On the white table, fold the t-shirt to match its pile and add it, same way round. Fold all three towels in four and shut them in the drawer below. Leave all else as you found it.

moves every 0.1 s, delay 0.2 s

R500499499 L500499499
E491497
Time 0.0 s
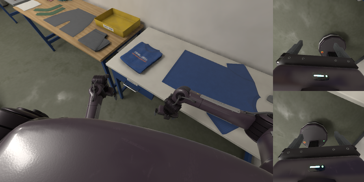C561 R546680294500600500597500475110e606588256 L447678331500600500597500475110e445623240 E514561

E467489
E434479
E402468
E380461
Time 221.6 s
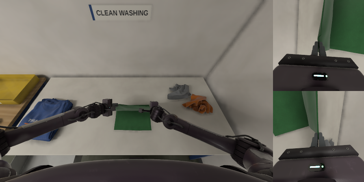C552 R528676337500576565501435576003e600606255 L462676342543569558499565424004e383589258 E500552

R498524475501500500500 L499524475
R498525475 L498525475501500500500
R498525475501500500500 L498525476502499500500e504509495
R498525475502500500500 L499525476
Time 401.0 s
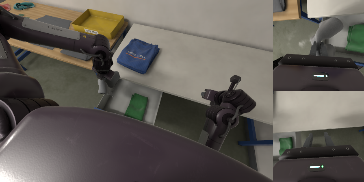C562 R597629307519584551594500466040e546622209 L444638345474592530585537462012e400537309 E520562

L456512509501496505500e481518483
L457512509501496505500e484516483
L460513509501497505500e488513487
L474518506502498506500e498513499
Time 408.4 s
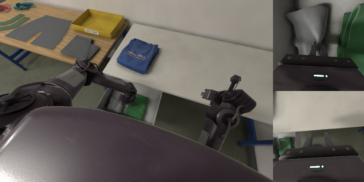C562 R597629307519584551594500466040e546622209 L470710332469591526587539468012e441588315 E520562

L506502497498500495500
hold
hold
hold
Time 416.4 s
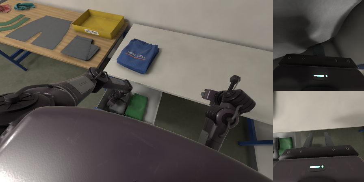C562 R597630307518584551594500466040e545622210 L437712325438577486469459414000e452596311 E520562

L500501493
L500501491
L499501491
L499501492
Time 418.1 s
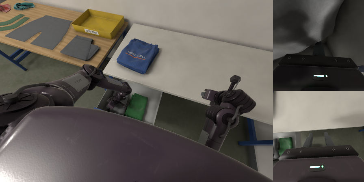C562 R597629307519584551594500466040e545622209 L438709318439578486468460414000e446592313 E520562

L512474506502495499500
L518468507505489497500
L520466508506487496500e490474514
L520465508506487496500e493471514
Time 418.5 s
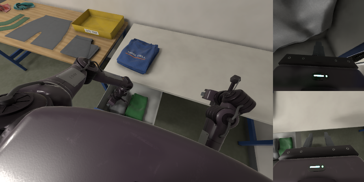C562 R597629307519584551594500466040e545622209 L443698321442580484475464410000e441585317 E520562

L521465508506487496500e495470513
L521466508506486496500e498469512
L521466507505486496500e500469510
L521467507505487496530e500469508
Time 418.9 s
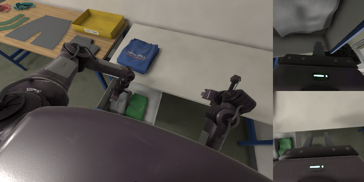C562 R597629306519584551594500466040e546622209 L452682325451585481492474404000e438571323 E520562

L520476503506486496500e498475505
L520485499507484495500e497483503
L520489497507484495500e494489501
L520489497507484495500
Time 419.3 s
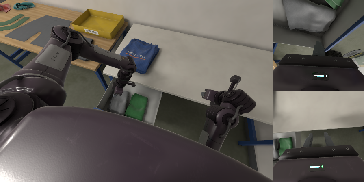C562 R597629306519584551594500466040e545622209 L461672327462590480512483402000e436560326 E520562

L520488497507484495500
L520488497507485495500
L520489497507485495500
L520489498507484495500
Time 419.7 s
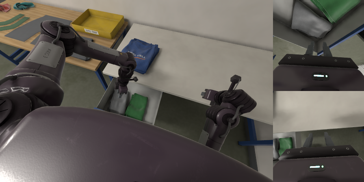C562 R597629306519584551594500466040e546622209 L470667326473595482534492406030e432557325 E520562

L520489498507484495500
L520488497507484495500
L520488498507485495500
L520488498507485495500
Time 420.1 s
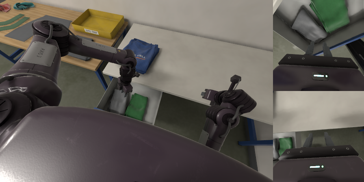C562 R597629306519584551594500466040e546622209 L479662325485598487556498417030e428556324 E520562

L520488498507484495500e499496500
L520488498507484495500
L520488498507484495500
L520488498507485495500
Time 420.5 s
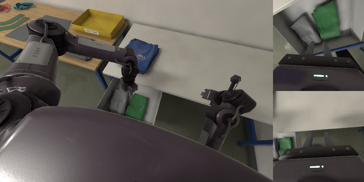C562 R597629307519584551594500466040e545622209 L488657325494600495574501433030e427555324 E520562

L519488499508485495500
L519488499508484495500
L519488499507484495500
L518489498506486495500
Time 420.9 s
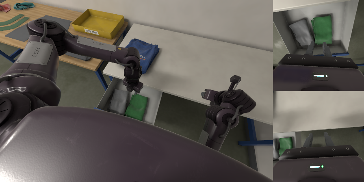C562 R597629306519584551594500466040e545622209 L497652325502600507588502453030e428555325 E520562

L511493499504491497500
hold
L500499499
hold
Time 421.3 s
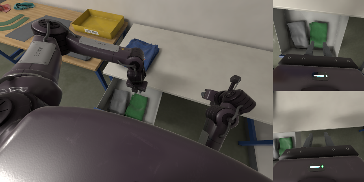C562 R597629307519584551594500466040e545622209 L502649325505599513594500466030e430556325 E520562

hold
hold
L491504499499507503533
L482510500498514507500
L479512501497516508500e500498500
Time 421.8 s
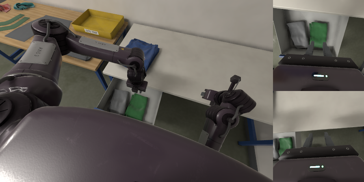C562 R597629307519584551594500466040e545622209 L499650325502599512591502459030e429556325 E520562

L479511501497516508500e500496501
L479510501497516508500
L480510500497516508500
L480510500497516508500
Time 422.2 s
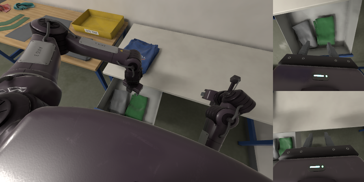C562 R597629306519584551594500466040e546622209 L491655325494600508579510440063e429555325 E520562

L479511500497516508500
L479511501497516508500
L479511501498516508500
L479510501498516508500
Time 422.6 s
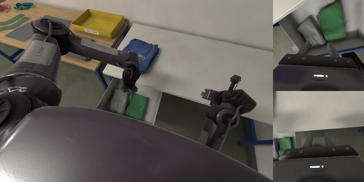C562 R597629307519584551594500466040e546622209 L482660326483598506561515422063e430556325 E520562

L479510501497516508500
L479510502497515508500
L480510502497515508500e506499502
L480510502497516508500
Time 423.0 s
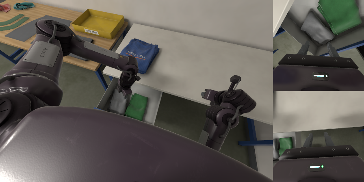C562 R597629306519584551594500466040e546622209 L473665327473596507538517409063e431557325 E520562

L480510502497516507500
L479511501498516507500
L479512501498516508500
L480521501497514507500
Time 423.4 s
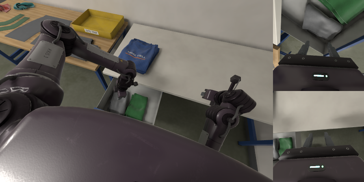C562 R597629306519584551594500466040e545622209 L463670329465593511512516402063e433557326 E520562

L480532502498511506500
L479536502498511506500e504526495
L479536501498511506500e499531492
L479537501498511505500e495535488
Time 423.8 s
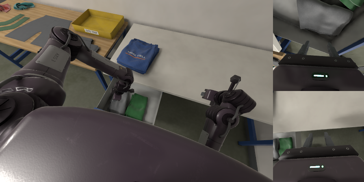C562 R597629306519584551594500466040e545622209 L454683330457589514491512401063e435565325 E520562

L479537501498511505500e496532487
L478536501498511506500e498531486
L481533501499510505500e500527487
L488520500500506503500e500516492
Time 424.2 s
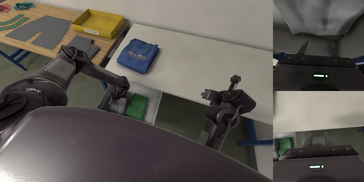C562 R597629306519584551594500466040e546622209 L444702331452585519472506404063e434580319 E520562

hold
hold
L500499499
L500501499
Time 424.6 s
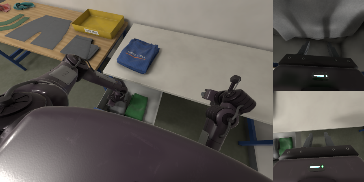C562 R597629307519584551594500466040e546622209 L442705331451585521469506405063e434584317 E520562

L500507499
L500514499
L500517499
L500516499
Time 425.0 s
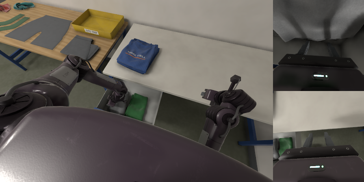C562 R597629307519584551594500466040e546622209 L442708331451585521469506405063e435586316 E520562

L501509499
L501503499
L500503499499500499500
L500503499
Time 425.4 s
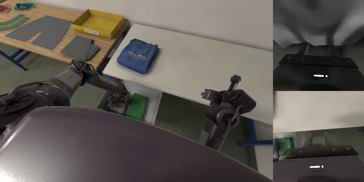C562 R597629307519584551594500466040e545622210 L442712332450584522469506405063e437589315 E520562

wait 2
L501503500500500499506
L501503502499500499512
L501503503
L501503503500500500518
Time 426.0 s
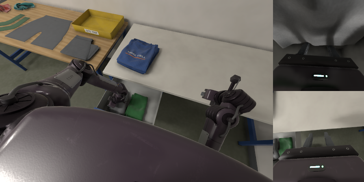C562 R597629307519584551594500466040e546622210 L442712332451585521469505405063e437589315 E520562

L501503503
L501503502499500499506
L501503503
L501503503500500499506
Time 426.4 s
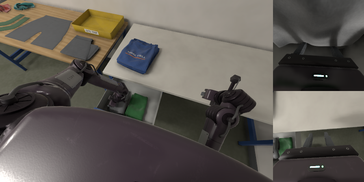C562 R597629307519584551594500466040e546622210 L442712333450584520469504405086e438589315 E520562

L501503503
L501503503500500500506
L501503504
L501503503
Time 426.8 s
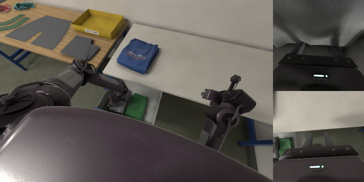C562 R597629307519584551594500466040e546622210 L443712335450584520469504405098e439589315 E520562

hold
hold
hold
L501493500
L503483499
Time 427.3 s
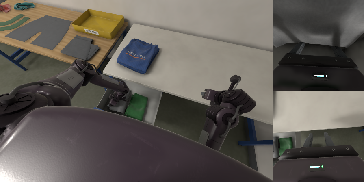C562 R597629307519584551594500466040e546622210 L443712336450584520468504405098e440589315 E520562

L503478499
L504475498500499499490
L510470497501496498462e493482508
L517464498502493496500
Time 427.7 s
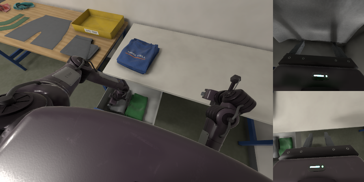C562 R597629307519584551594500466040e546622209 L445705335451585520469504405098e435583317 E520562

L520462499502492496500
L520462499502491496500
L520462498502491495500e499479508
L520461498502491495500e507470512
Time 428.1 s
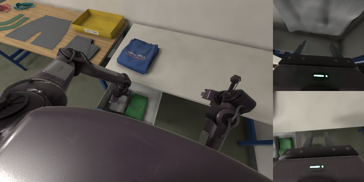C562 R597629307519584551594500466040e546622209 L452689334454587517479508403065e431575320 E520562

L520461498502491496500e512465513
L521462499502491496480e514465511
L524464500502492496500e518467509
L528467502501492497500e522469507
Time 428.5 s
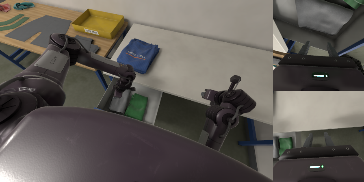C562 R597629307519584551594500466040e546622209 L461673334459590515493513401060e435561325 E520562

Re500499502 L530468502501492497500e524470505
Re501501502 L530468503502492496500e523468503
L529469502501493496500e518472501
Re501500502 L531467503501493496500e521471499
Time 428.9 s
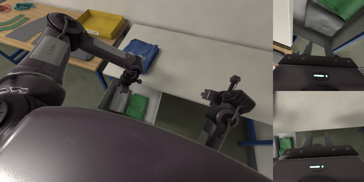C562 R597629306519584551594500466040e545622209 L473658335462592512506515401040e444547328 E520562

L530468503501492496500e525468496
L529468502501492497500e523468494
L530468503502492497500e521472493
L528470503502493496500
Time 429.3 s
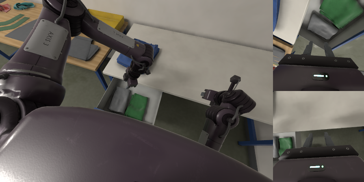C562 R597629306519584551594500466040e546622209 L486644336466594510518516403040e453532326 E520562

L516482501
L504494500500499499500
hold
hold
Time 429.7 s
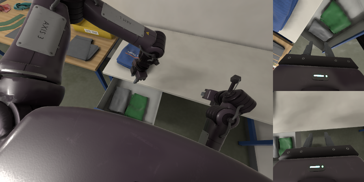C562 R597629307519584551594500466040e545622209 L496634338469595509527517405040e456527325 E520562

hold
hold
B501499500
B503495500
B505489500
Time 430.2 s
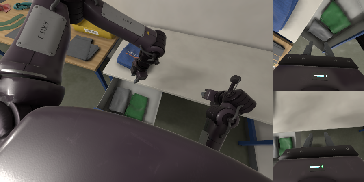C562 R597629306519584551594500466040e545622209 L496634338470595509527517405040e456527325 E520562

B508483500
B511478500
B514473500
B517467500
